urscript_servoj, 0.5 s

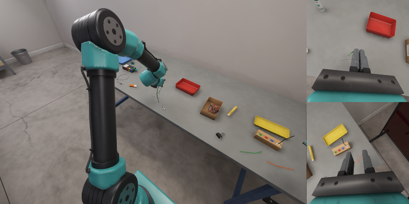R joints -2 20 112 90 -33 93, 593 -307 1025, 64 -30 -71, -41 -91 1, 26. L joints 16 25 110 29 -11 128, 627 462 961, 76 9 -65, 10 -99 -3, 2. Camera 33 50 1503, 55 44 -72, 62 -78 0
servoj([-0.0273, 0.3495, 1.9561, 1.5726, -0.5702, 1.6247]) # right
rq_move(185) # right
servoj([0.2744, 0.4337, 1.9220, 0.5122, -0.1932, 2.2371]) # left
rq_move(251) # left

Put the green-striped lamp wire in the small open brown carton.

servoj([0.0904, 0.4419, 1.8433, 0.9938, -0.2739, 1.8299]) # left
rq_move(240) # left
